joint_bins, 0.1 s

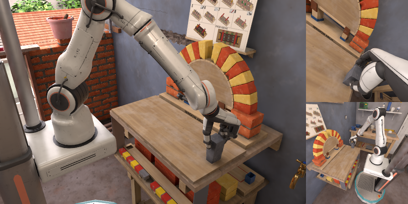R joints 47 21 117 55 34 -108, 516 -320 108, 1 0 -100, 100 -2 1, 50, tips 22 31 176, 33 102 178, 9 102 177, -14 57 90, -30 55 81. Torso joints 538. Base. Camera -155 -823 709, 52 72 -46, 81 -58 -1

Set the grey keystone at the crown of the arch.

128 128 128 127 128 129 65 128 128 128 128 127 128 128 127 128 128 128 127 128 128 127 128 128 128 128
